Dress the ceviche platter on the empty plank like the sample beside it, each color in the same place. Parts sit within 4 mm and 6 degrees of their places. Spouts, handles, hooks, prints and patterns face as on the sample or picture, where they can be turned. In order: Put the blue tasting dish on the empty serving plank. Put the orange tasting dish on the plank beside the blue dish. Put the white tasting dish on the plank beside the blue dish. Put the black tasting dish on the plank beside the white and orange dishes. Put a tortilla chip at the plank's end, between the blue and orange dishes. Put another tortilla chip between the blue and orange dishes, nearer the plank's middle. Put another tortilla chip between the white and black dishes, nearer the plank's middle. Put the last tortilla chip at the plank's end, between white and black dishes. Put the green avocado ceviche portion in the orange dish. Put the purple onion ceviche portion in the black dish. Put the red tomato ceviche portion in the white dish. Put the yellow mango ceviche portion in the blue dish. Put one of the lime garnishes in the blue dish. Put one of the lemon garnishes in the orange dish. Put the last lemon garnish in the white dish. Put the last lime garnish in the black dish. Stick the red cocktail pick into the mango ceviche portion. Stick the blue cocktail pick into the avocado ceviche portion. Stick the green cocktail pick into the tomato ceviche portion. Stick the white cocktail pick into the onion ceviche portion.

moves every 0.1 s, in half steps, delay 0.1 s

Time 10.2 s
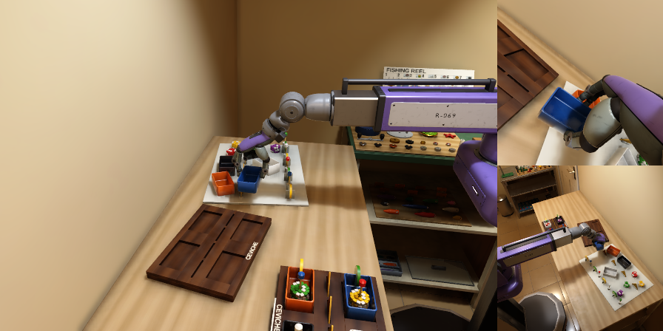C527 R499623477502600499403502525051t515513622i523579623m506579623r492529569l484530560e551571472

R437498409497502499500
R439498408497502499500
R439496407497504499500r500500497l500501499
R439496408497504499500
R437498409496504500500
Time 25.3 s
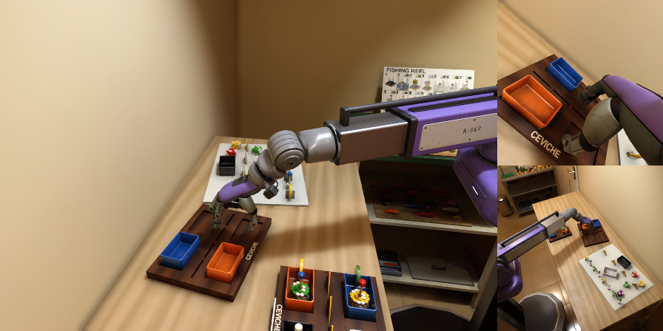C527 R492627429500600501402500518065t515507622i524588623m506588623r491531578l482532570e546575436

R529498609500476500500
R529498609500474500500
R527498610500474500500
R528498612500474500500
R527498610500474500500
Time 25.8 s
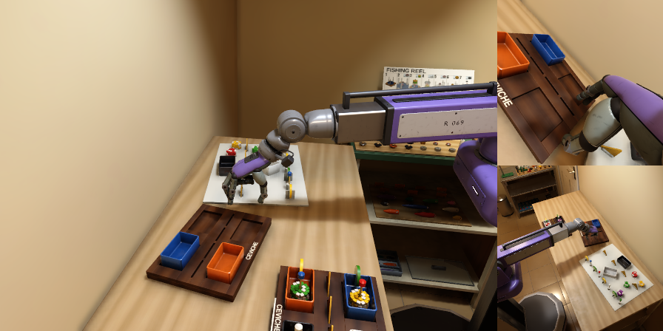C527 R498627455499600501400499497065t515507622i524588623m506588623r491531578l482532570e551575459

R530498611500472500500
R530498611500472500500
R528498612500474500500
R527498610502474499500
R527500610502474499500
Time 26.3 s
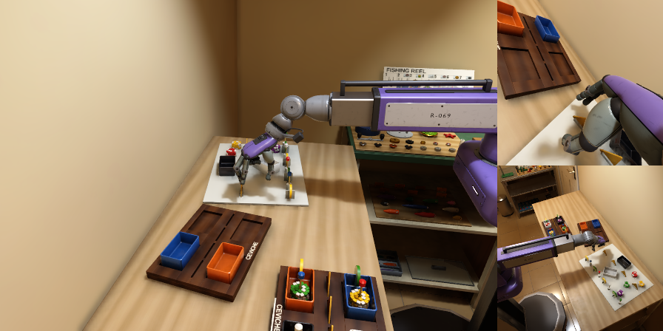C527 R505627483499600500404499473065t515507622i524588623m506588623r491531578l482532570e556575488

R527500610500474500500
R527500610500476500500
R526502608502476499500
R529506609501478497500
R526512602501480497500
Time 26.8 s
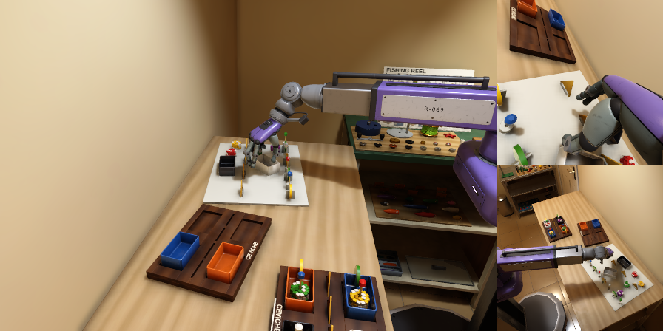C527 R512628511499600500412499452065t515507622i524588623m506588623r491531578l482532570e557576516

R522516586500484500500
R517520560500488500500
R510520533
R505516513502498499500
hold
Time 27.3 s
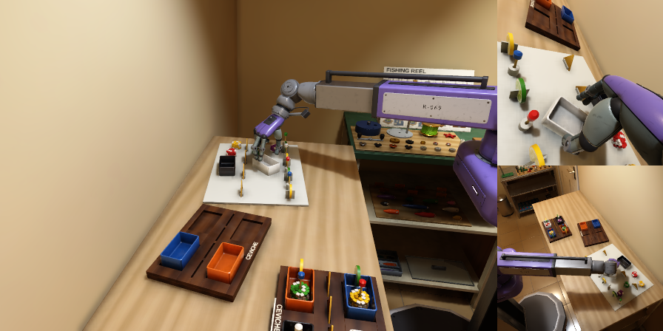C527 R517632530499600499419499441065t515507622i524588623m506588623r491531578l482532570e558580536

hold
hold
R500498500
hold
R499500498
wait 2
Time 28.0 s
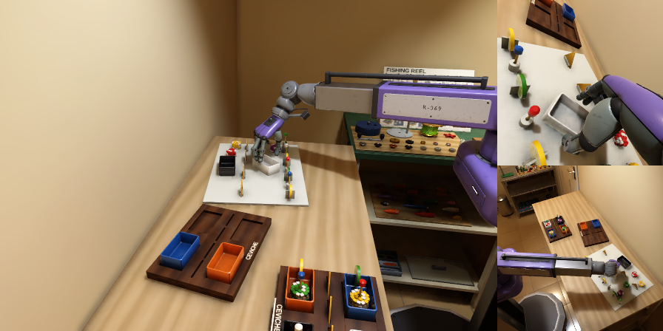C527 R517633531500600500419500441065t515507622i524588623m506588623r491531578l482532570e557581536

hold
R497502499
R494510496
R497518497
R499522498t500502500i500501500m500498500
R502518499t500506500i500498500m500495500
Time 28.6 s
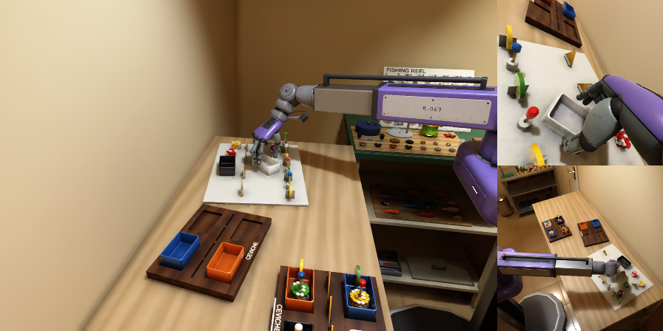C527 R516636530500600500419500441065t515507622i524588623m506588623r491531578l482532570e557583535

R502514499499498498500
Rt500503500i500497500m500495500
R503502501500500500500t500501500i500496500m500495500
Ri500496500m500495500
R502498499t500502500i500496500m500500499
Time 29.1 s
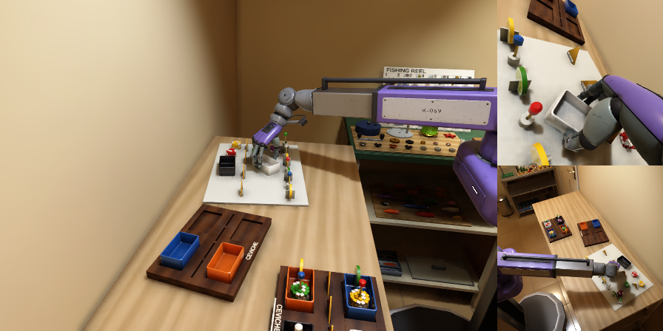C527 R516639530500600500420500441055t515512623i524584623m506582623r491531578l482532570e556586536

Rt500498500i500496500m500501500
hold
Rt500502499i500501500m500499500
R502492499t500512498i499497500m500494499r500499498l501500499
R502482499t501520497i499492500m500490498r501499496l501499496
R498462494500502500500t502523495i499488499m500488497l502499496
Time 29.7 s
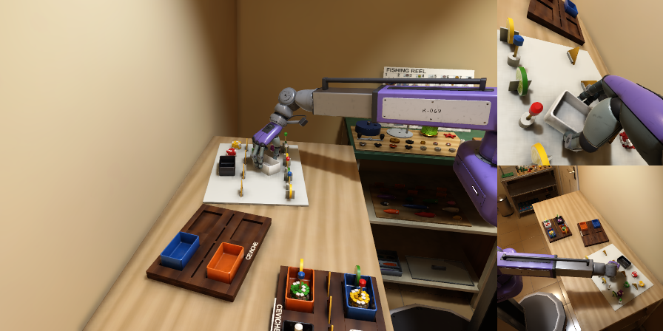C527 R516639530500600500419500441054t515513622i524581623m506581623r491531578l482532570e556585535

R494440485502508499500r500499496l502499496
R483428464502516499500t502522495i499488499m499488497r500499496l502500496
R466432436502522499500r500499496l501499496
R454452413502528499500i499489499r500499496l501499496
R448474403502532499500r500499496l500499496
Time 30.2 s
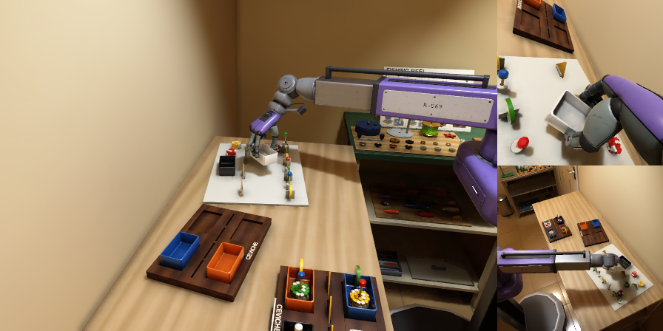C527 R511625523501600501414501449051t515514622i524580623m506580623r492530573l484531563e554573527

R445488397502534499500
R445496397504534498500t501522495r500499496
R445498395504536498500r500499496l500501499
R445498397502536499500
R445496397502536499500
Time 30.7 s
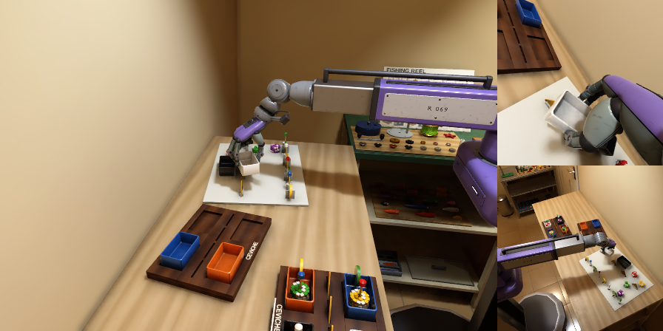C527 R496622494504600503402505481051t515514622i523580623m506580623r492528567l483530558e543570492

R445496397502536499500r500500497l500501499
R445498397502536499500
R446502399501536497500
R447506401501534497500
R445514402499532498500
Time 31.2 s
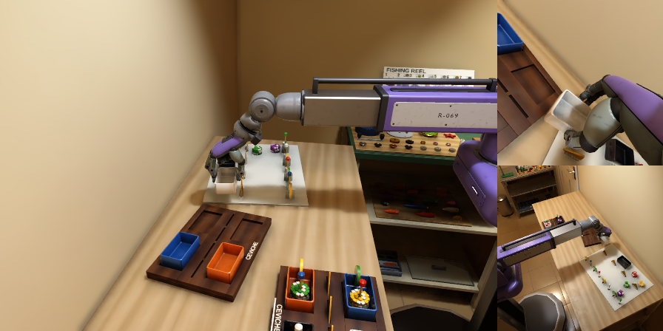C527 R482622470507600503401507510051t515514622i523580623m506580623r492528565l483531556e532570468

R451524410500528500500t500522495r500501498
R462538427500524500500
R475540452500516500500
R489532479500508500500
R499520494
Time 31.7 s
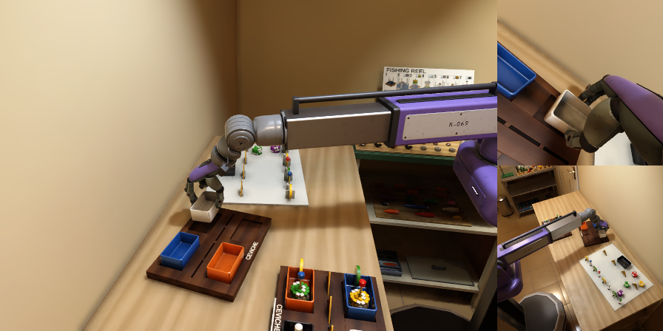C527 R471630449509600502406508532051t515514622i523580623m506580623r492528564l483531556e519576445

hold
hold
hold
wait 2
R503496503
hold
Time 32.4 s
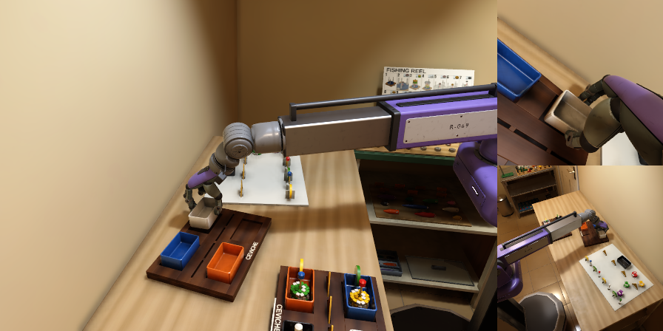C527 R470633448509600502406508533051t514515622i523580623m506580623r492529564l483531556e518579444

hold
hold
R500502500
R499508498497502499500
R497510497
R496508500499502503500
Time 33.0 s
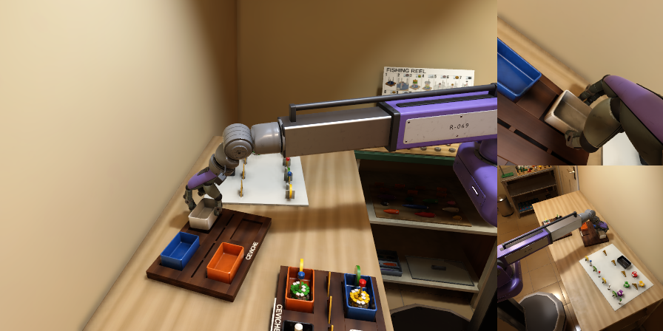C527 R470634448510600502406509534051t514515622i523580623m506580623r492529564l483531556e518579444

R503508501498500512500
R512512502497500519500t501517497i500492500m500491499
R512510503497500514500t501506499i500497500m500497500r500500499
Rt500499500i500501500m500501500r500499500
Rr499500500
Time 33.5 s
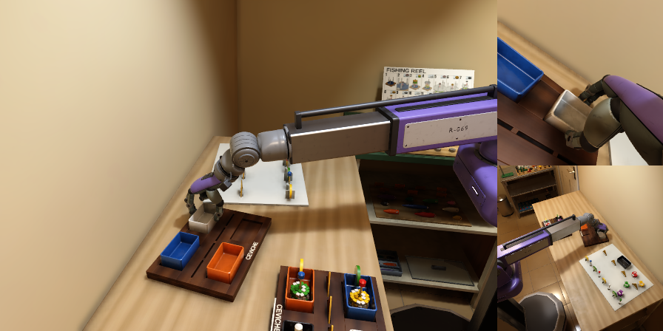C527 R471637448501600500406501534052t514514622i524581623m506581623r492529564l483531556e523584444

Rt500499500i500501500r500501500
Rt500499500m500501500r500501500
Rt500497500i500503500m500503500
Rt500495500i500505500m500505500r500500503l500499504
Ri500504500m500504500r499501507l500500508
Rt501498500m500502500r499501505l500500506
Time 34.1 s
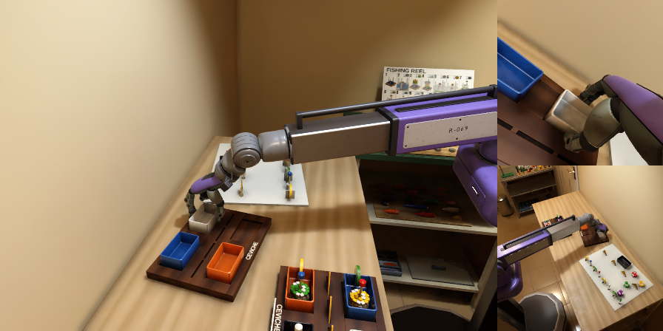C527 R471638448501600500406501534060t514510622i524585623m506585623r492529566l483531557e523584444

Rr500500503l500501508
Rr500501503l499501505
Rt500501500r500501503
Rr500501503
Rr500501503l500501502
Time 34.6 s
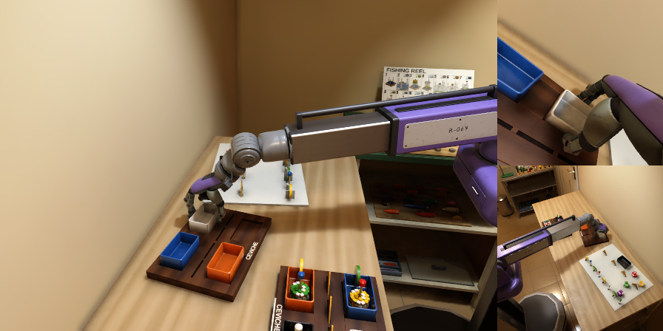C527 R471638448501600500406501534064t515508622i524587623m506587623r492530574l482532567e523584444

Rr500501503l500501502
R503492501l501500503
R503482501
R503470507t500498500i500501500m500501500
R504458520500498500500l500500501
R509462546500496500500t500499500
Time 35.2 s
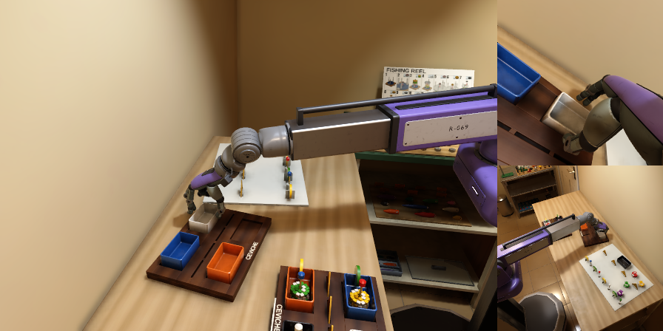C527 R471634448501600500406501534064t515508622i524587623m506587623r492532578l482532570e523582445

R513476577500492500500m500501500
R515490602500488500500
R516496610500486500500
R519498611501484502500
R519498611501484502500
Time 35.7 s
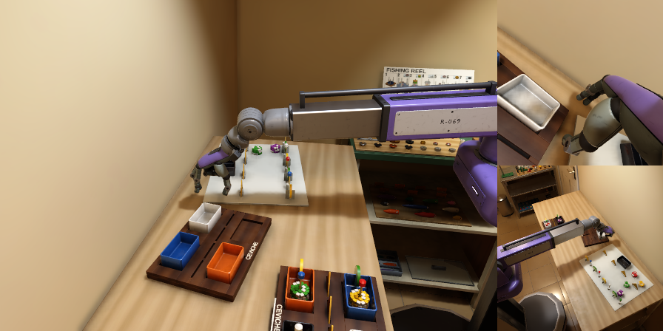C527 R474630471501600500403501525066t515507622i524588623m506588623r492532578l482532570e526577463

R519498611500484500500
R517498612500484500500
R516498610500484500500
R516498610500486500500
R516500610501486502500
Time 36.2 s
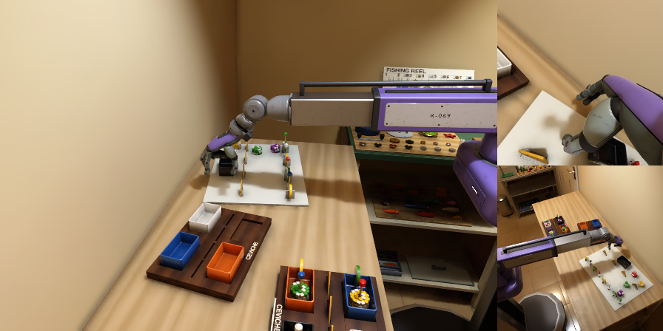C527 R478630499500600500401501510066t515507622i524588623m506588623r492532578l482532570e530577491

R518502610501486502500
R517504601500488500500
R514506590500490500500
R512508564500492500500
R508512538
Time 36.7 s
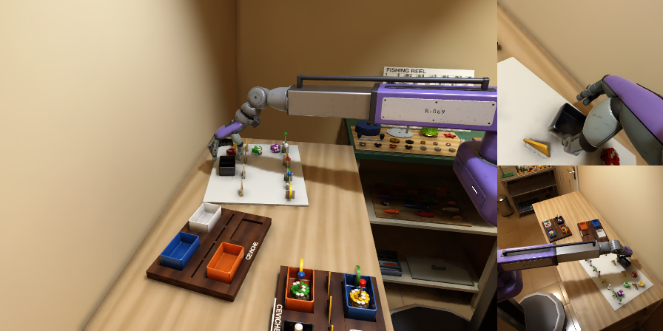C527 R481631525500600499400500499066t515507622i524588623m506588623r492532578l482532570e532579517

R505510517
hold
hold
hold
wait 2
R501498497
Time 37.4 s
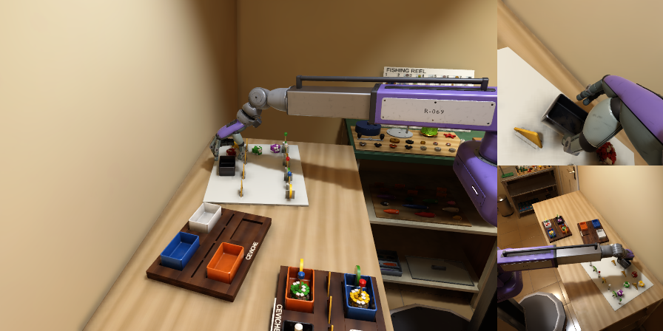C527 R482633528500600500400500498066t515507622i524588623m506588623r492532578l482532570e532581522

hold
hold
hold
R501506502
R499514503
R501520502
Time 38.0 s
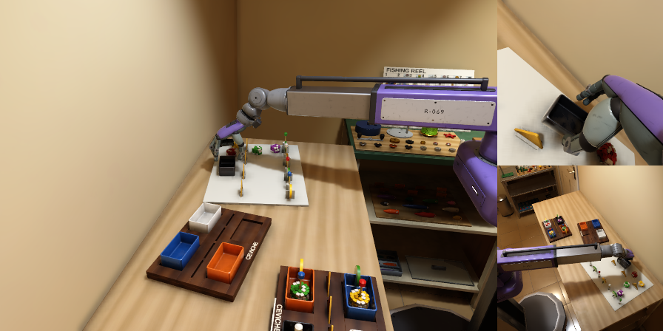C527 R482634528500600500400500498066t515507622i524588623m506588623r492532578l482532570e532581522

R503522501t500502500i500498500m500498500
R502518499t500505500i500495500m500495500
R502512499t500505500i500495500
R502506499i500495500m500495500
Rt500502500i500495500m500495500
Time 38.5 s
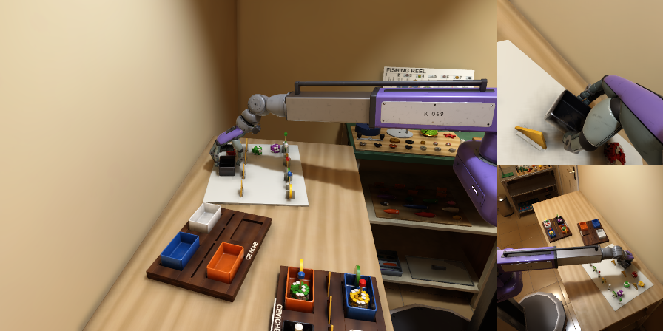C527 R481639528500600500400500498058t515511622i524584623m506584623r492532578l482532570e532586522

Ri500495500m500495500
Rt500498500i499500500m500495500
Rt500507499i500497500m500497500r500499499
Rt501517498i499493500m500494499r500499496l501499497
Rt502525495i499489499m500491498l502499496
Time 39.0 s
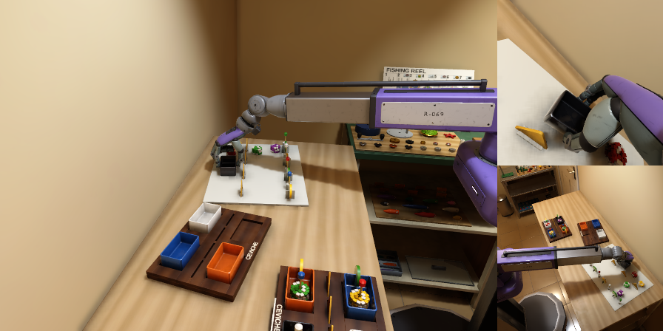C527 R481639528500600500400500498054t515511622i523580623m506579623r492531578l482532570e532586522

R503492501t501523495r500499496
R503482501t501524495i499486499m500487497r500499496l502500496
R503464492r500499496l501499496
R506444478503502501500r500499496l501499496
R511434454503504501500r500499496l501499496
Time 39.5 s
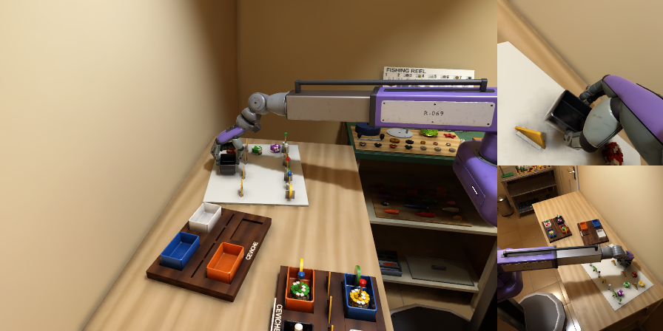C527 R482636528500600500400500498051t515514622i524579623m506579623r492530573l483531564e532583521

R516438426501508502500r500499496
R518452403502510504500r500499496l500500498
R520468394502512504500r500499496l500501498
R523480390501512502500
R522488388501514502500t502524494r500500496l500501499
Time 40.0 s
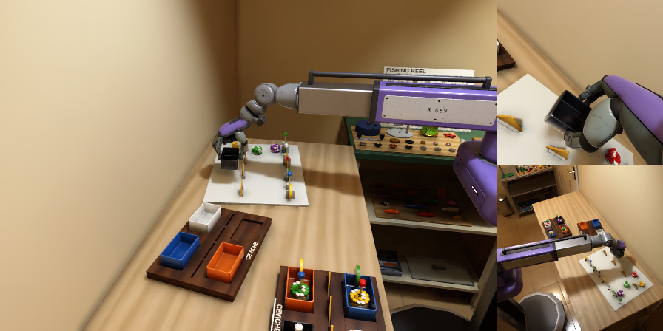C527 R485623508498600502400498506051t515513622i524579623m506579623r492528568l483530559e538572501

R523494386502514504500
R524496388502512504500
R523498390501512502500
R522498388501514502500
R521500387503514501500
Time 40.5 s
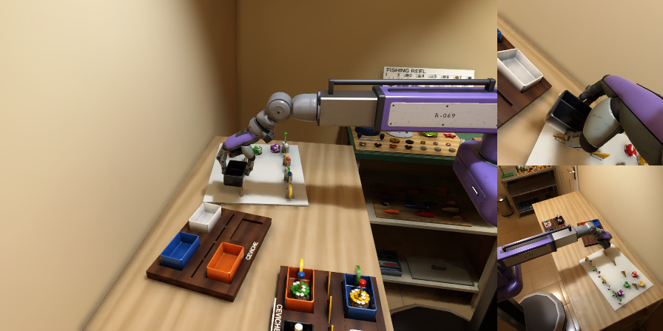C527 R490622479496600504402495518051t515514622i524579623m506579623r492528565l483531557e546572473

R522502388503512501500
R523508390501512502500
R521514391502512504500
R519526403501510502500
R515538424501508502500
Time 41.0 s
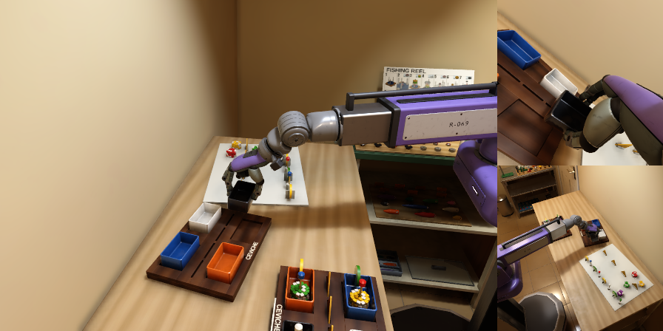C527 R496624450494600507405493529051t515514622i524579623m506579623r492528565l483531557e551574445

R512540451
R508532477
R504520494
hold
hold
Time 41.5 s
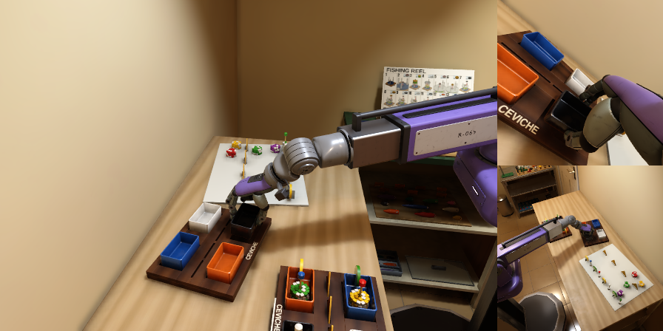C527 R498633438494600508406492532051t515514622i524579623m506579623r492528565l483531557e553582434

hold
R501498502500502500500
hold
R504504500t503524495r499501498l501500500
R506510499497502499500
R507510495
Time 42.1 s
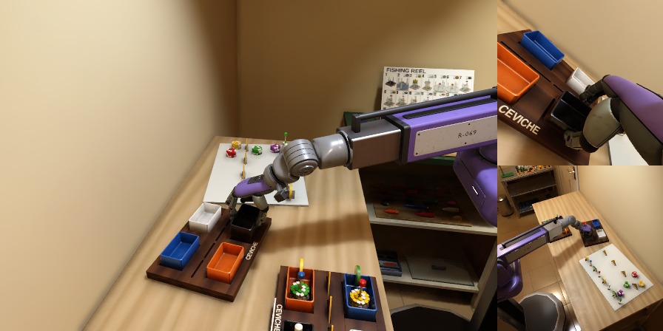C527 R498634438494600508406492533051t515514622i524579623m506579623r492528565l483531557e553582434

R504508494
R500510500493500494500
R497512508486500488500t501518497i499490499m499491498r500500499
R495508509487500490500t501506499i500497500m500497499l501500500
Rt501500500i500501500m500501500r499500500l500500501
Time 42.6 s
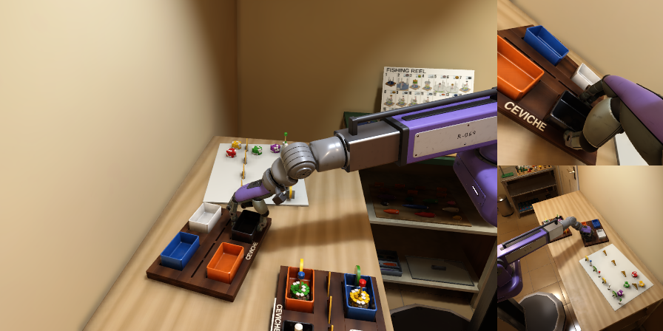C527 R498637438499600502406498534051t516513622i524579623m506579623r492529564l483531557e551584435

Rt500499500r499500500l500500501
Rt500499500i500501500m500501500r499500500l500500501
Rt500499500i500501500m500501500r500500499l501500500
Rt500497500i500503500m500503500
Rt500495499i500506500m500506500r500500503l501500503
Rt500497499m500505500r500501507l500499506
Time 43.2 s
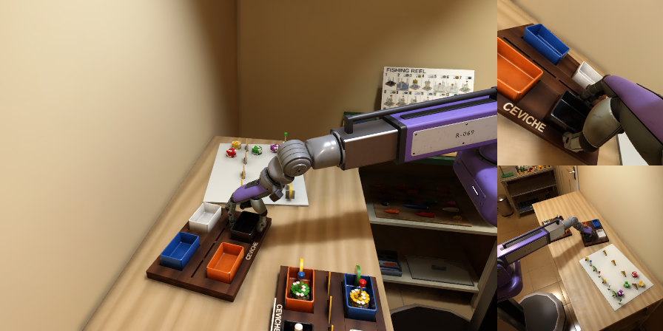C527 R498638438500600500406501534058t516510623i524583623m506583623r492529565l483531557e550584436

Ri500503500r500501506l500501509
Rt499501500i500500499l500501505
Ri500499500r500501503l500501503
Rr499501503l500501502
Rl500501502
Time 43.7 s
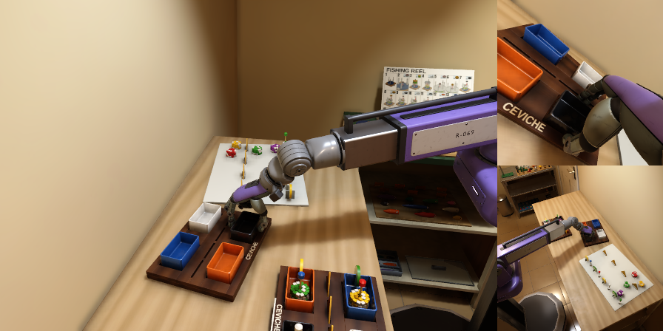C527 R498638438500600500406500534063t515508622i524586623m506587623r492530573l482531565e550584436

Rr500501503l500501502
Rr500501503l500501502
Rl500501502
Rr500500502l500500504
R502500504r500500501
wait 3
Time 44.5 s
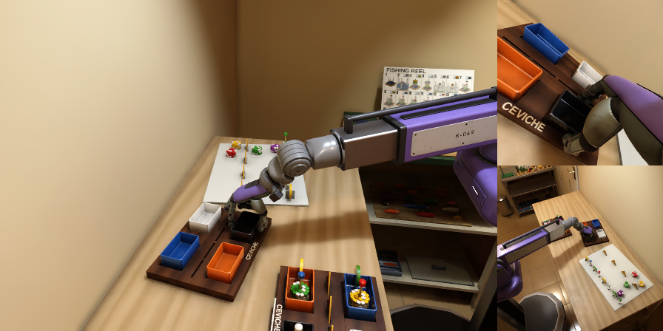C527 R498638438500600500406500534063t515508622i524586623m506587623r491531578l482532570e550584437

R503488501
R503476501t500501500m500498500
R502460506t500505500i500496500m500495500
R502450514500498500500t500508500i500493500m500491500
R498454546500492500500t500510500i500490500m500490500
R497468580500488500500t500509500i500491500m500489500
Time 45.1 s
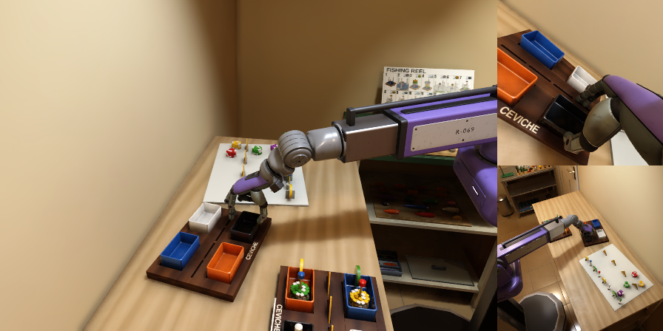C527 R498630440500600500406500533052t515514622i524581623m506580623r491531578l482532570e550576440

R497482599500484500500i500491500m500489500
R497490606501482502500t500505500i500491500m500489500
R495496606501482502500t500505500i500490500m500492500
R495498606500482500500t500506500m500494500
R495502606500482500500t500508500i500493499m500496500
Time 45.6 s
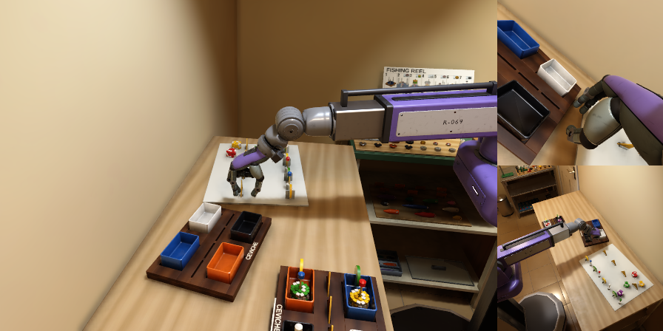C527 R497626463500600500402500520029t515523622i524568623m506565623r491531578l482532570e550575460

R496504604500484500500t500510500
R497506590501486502500t500503499i500496499m500497499r500500499
R498508572501490502500t501508497i499494499m500494498r500499497l501500498
R500512546500494500500t500501500i500501500m500500499r500500499l501501500
R501512523500496500500t500503500m500499500
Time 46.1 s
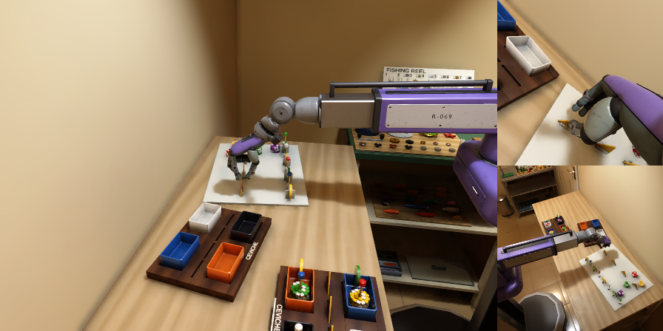C527 R495628487500600500400500507012t515532621i524559622m506559622r491531578l482532570e548576484

R501506508t501510497i499498499m500497498r500499497l501500499
Rt499500501i500501500m500502501r500500501l500500501
Rr500500501
hold
Rt500498501
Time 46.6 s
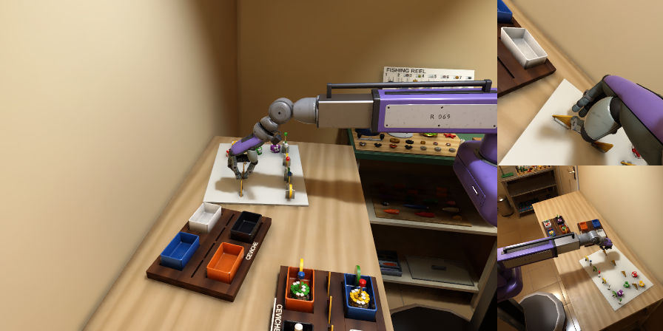C527 R495630490500600500400500505009t515536621i523560622m506560622r492531578l482532570e547578487

hold
hold
hold
R502498499
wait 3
R501506502500502500500
R499516503500504500500
R501528502
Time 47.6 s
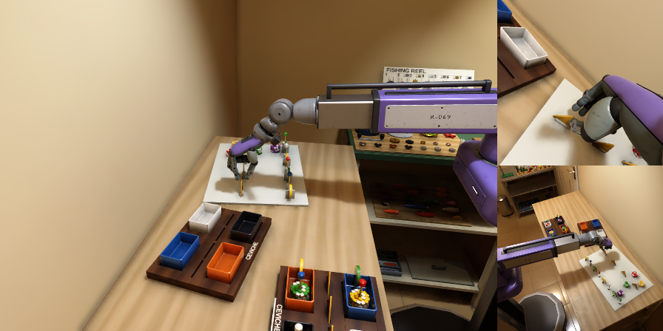C527 R495631490500600500400500506012t515534622i523561622m506561623r492531578l482532570e547578486

R503534501
R503530501
R501522502
R503512501
hold
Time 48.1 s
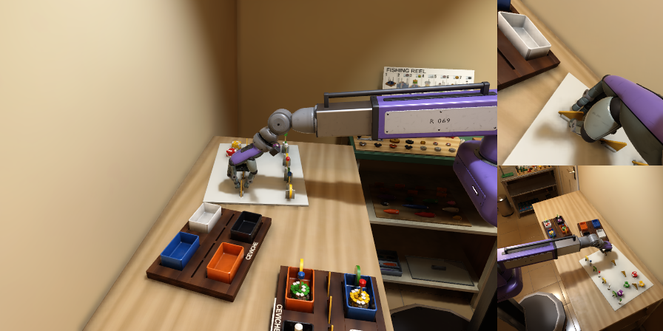C527 R495638490500600500400500507012t515534622i523561622m506561623r492531578l482532570e547584486

hold
Rt500504500m500496500
Rt500505500i500498500m500495500
hold
hold
Ri500497500
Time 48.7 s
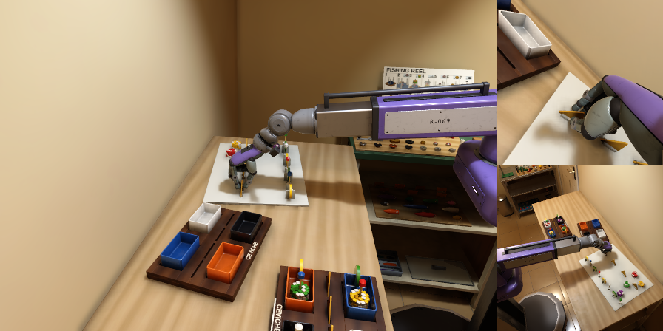C527 R495639490500600500400500507005t515538622i524560622m506557623r492531578l482532570e547585486

Rt500503499i500499500m500498499r500500499
Rt500505498i500499500m500497499r500499496l501500498
Ri500499500l501499496
Rr500499496
Rm500497499r500499496l501499497
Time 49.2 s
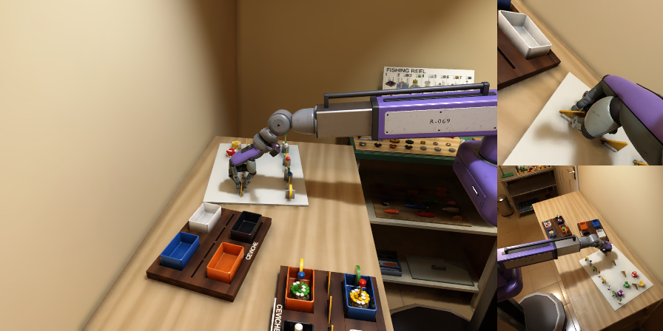C527 R495639490500600500400500507001t515541621i524558622m506556623r492531576l482532568e547585486

Rr500499496l501500498
Rl501500498
Rt500502499
R501496502t500501500l501500500
R501488502i500501500l501500502
R501478497r500501501
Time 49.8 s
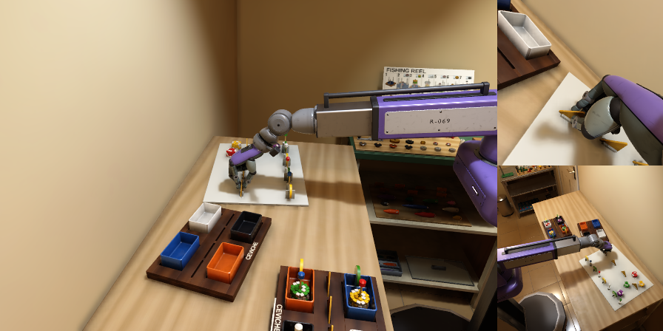C527 R495638490500600500400500507002t515540622i524557622m507555623r492529572l483531564e547584486

R498462486500502500500m499498499l500501502
R493450468r500501501l500501502
R485450439500504500500r499500501l500501502
R479460415500506500500t500501500m501500500l500500502
R475474400500508500500r500500501
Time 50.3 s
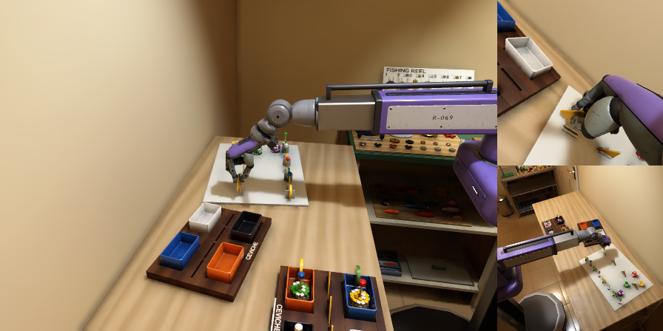C527 R491627478500600500400500510002t515540622i524558622m506555622r491530574l482531567e544575476

R471484397500510500500t500502499m500499500
R472492394500510500500
R472494394500508500500
R472496394498508501500t500501500l501501501
R472496394498510501500
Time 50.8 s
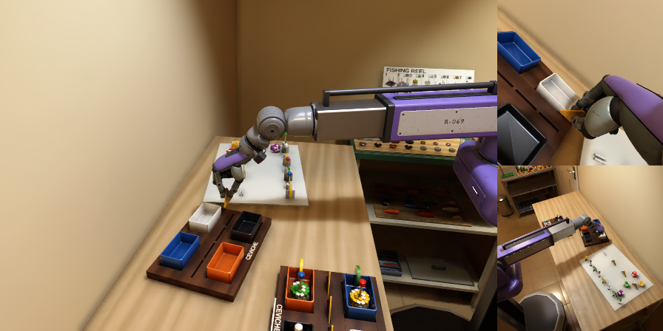C527 R485625454501600501401500517001t515540622i524558622m506555623r492531575l482531567e538574456

R472498394498510501500
R473498396499508503500
R472500394498508501500
R472502394500508500500
R471508397500508500500l500500501
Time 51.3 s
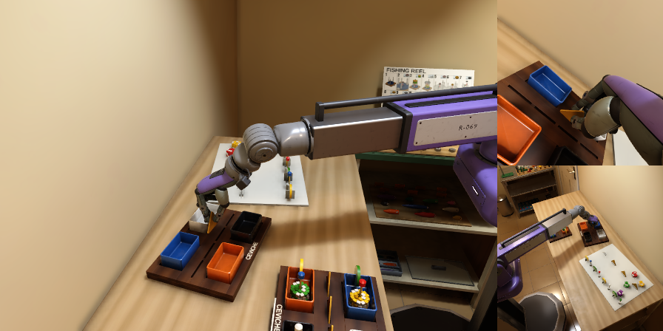C527 R477626426500600500403500525002t515540622i524558622m506555623r492531575l482532568e530574431

R475514400498508501500r499500500
R479522415498506501500
R485528435500506500500
R491528465
R497524484t500501500
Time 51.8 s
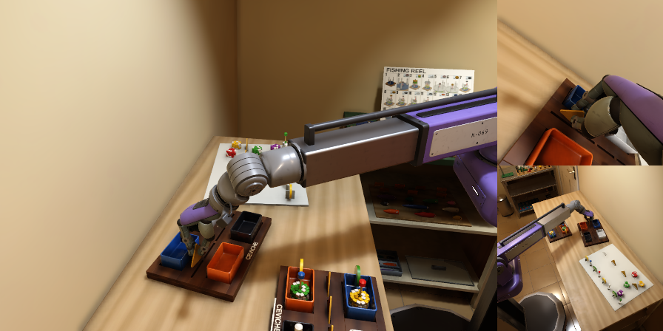C527 R471632404500600500405500532002t515540622i524558622m506555623r491531576l482532568e523578408

R501512497
Rl501500501
Rr500500501
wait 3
Rr500500499
R502496504
hold
